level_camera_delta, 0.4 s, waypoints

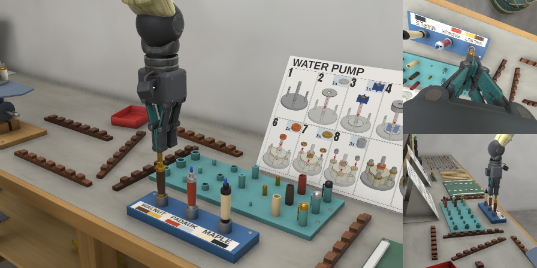R -73 349 850, 1 100 1, -79 0 61, 0. Base. Camera 509, 0 37 93, 100 0 0

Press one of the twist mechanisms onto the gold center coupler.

R501501501500500500500
